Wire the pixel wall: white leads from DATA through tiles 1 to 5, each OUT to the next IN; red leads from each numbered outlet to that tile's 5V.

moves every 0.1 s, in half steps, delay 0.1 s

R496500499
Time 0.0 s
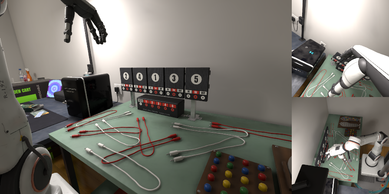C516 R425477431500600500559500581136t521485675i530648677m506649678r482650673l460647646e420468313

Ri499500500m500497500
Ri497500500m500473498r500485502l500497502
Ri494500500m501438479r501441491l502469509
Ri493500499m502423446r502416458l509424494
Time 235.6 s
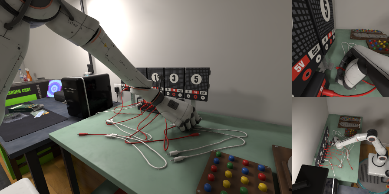C516 R542581402537583542575500434000t525553654i526579656m509562600r486557590l470556580e436470329

Rt500508497m500500496r500501496l500501497
Rm500500496r500501496l500501497
R495504497
R493502495m500500496r500501496l500501497
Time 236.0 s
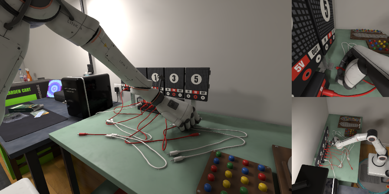C516 R542581402537583542575500434000t525553654i526579656m510562595r486558585l470558576e436470329

R491490491
R488476489m500501497r500501497l500501497
R488454489t501505498i501495497m500502498r499502498
R488438489t501503499i501497498
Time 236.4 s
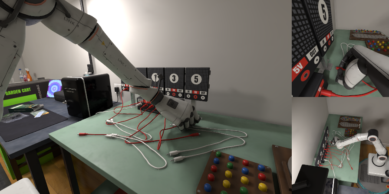C516 R541579401537583542575500434000t524553654i526579656m510562591r486559581l469559573e435468327

R490424490m500501500l500500501
R491418491m500500501r500501501
R493420490499498502500i500496498r500501500
R493424483496498502500t500505498i500495498l501500500
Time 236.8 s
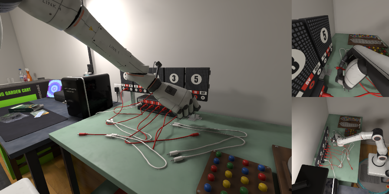C516 R539565398537582542575500434000t525553654i526580656m510564589r485560580l469559573e429464320

R500440476496494502500i501494497m500500499
R510458473495490504500t501506497
R520486482494490505500t501507497i501493496r500500499
R529504508t501505498i501495498l500500499
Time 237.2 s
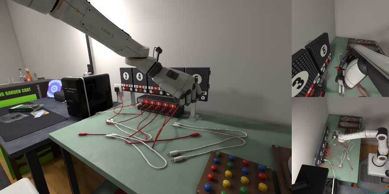C516 R539549393534585541578500437000t524553654i526579656m510564589r486561580l469559573e424461312

R527514524499498502500t501503499i501496498
R519514526i501497499l501500500
R510508517i501496498m500500501
Ri500497498
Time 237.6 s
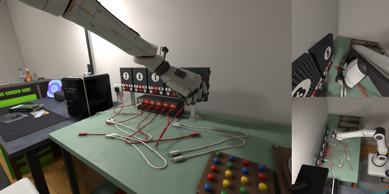C516 R545551396530586541580500440000t525553654i526580657m510564589r486561579l469560572e429463316

Rr500500501l501499501
Rm500500501
hold
R499500502
